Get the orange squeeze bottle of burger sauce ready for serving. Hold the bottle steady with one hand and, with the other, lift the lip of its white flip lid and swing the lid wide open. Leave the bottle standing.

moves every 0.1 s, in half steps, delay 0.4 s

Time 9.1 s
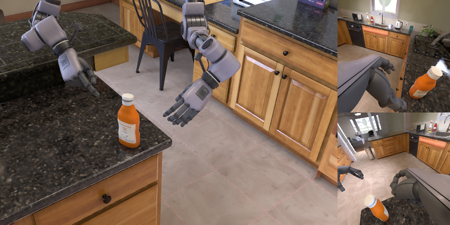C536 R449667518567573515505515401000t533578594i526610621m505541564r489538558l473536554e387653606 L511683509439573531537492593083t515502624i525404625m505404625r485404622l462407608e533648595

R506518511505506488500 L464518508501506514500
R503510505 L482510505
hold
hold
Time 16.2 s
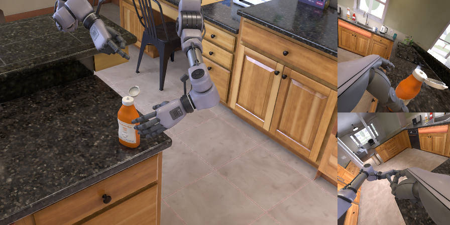C536 R472651554583554513500523403000t533578594i527610621m505541564r489538558l473536554e401659637 L491693512428553544552500586096t515512623i526394624m505393625r484394622l461400604e528642586

hold
hold
hold
hold
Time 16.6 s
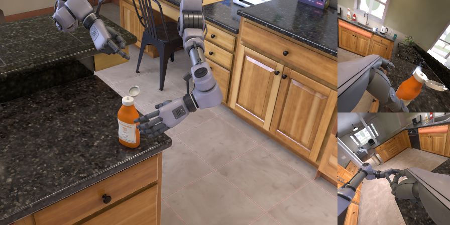C536 R472651554583554513500523403000t533578594i527610621m505541564r489538558l473536554e401659637 L492692511428553544552500586096t515512623i526394624m505393626r484393622l460398603e529641585

hold
hold
hold
hold
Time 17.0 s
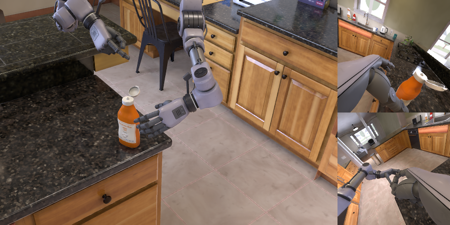C536 R472651554583554513500523403000t533578594i527610621m505541564r489538558l473536554e401659637 L492692511428553544552500586096t515512623i526394624m505393626r484393622l460398603e529641585

hold
hold
hold
hold
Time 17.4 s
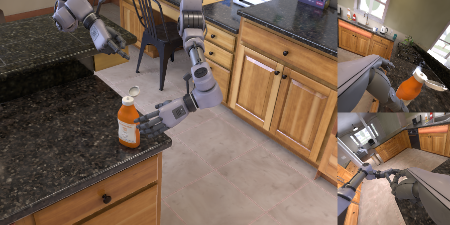C536 R472651554583554513500523403000t533578594i527610621m505541564r489538558l473536554e401659637 L492692511428553544552500586096t515512623i526394624m505393626r484393622l460398603e529641585

done
